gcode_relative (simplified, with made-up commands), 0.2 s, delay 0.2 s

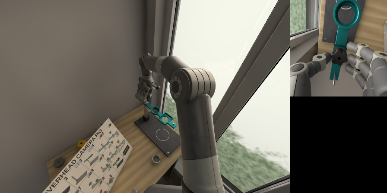R 670 195 262, 0 0 -100, -79 61 0, 36, tips 0 -29 176, 30 27 178, 0 30 178, -30 28 178. Base. Camera 25 162 831, 76 5 -65, 7 -100 0

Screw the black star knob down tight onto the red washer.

G91 G1 X-1.2 Y-0.4 Z0.0 A0.0 B0.0 C-22.8 S0.0
M100 (thumb) 0.0 28.1 -12.9
M100 (index) 0.0 -13.8 -5.6
M100 (middle) 0.0 -16.3 -4.9
M100 (ring) 0.0 -13.8 -5.1
